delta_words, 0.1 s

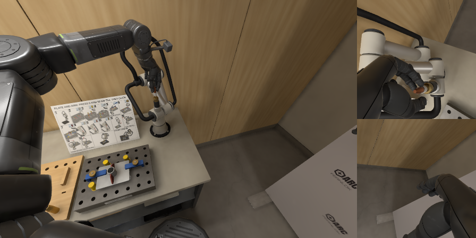R 486 275 179, 0 100 0, 37 0 93, 96, tips 15 -12 123, 21 106 124, 4 106 125, -13 107 122, -28 104 102. L -112 313 522, -9 94 -33, -24 -34 -91, 17, tips 15 -31 124, 24 -63 125, 6 -63 125, -10 -41 65, -22 -40 58. Base. Head 12 44. Camera 710, 0 70 72, 100 0 0

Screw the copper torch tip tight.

R right 0t500500500 L right 1 ccw 30 open 1t500499500i500500500m500500500r500501500l500500501
